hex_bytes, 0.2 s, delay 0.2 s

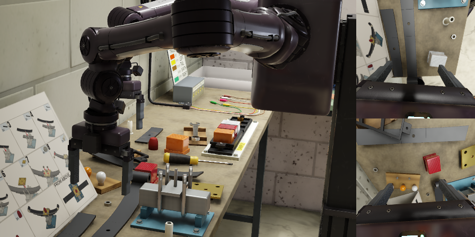R -141 442 1602, 4 99 -12, 90 -9 -43, 110. L -140 445 1146, 0 100 0, 92 1 -39, 110. Base. Camera 609, 1 25 97, 100 -5 0

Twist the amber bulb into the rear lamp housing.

7FD7CC7D185385F7A9000800800800800800800000800800800
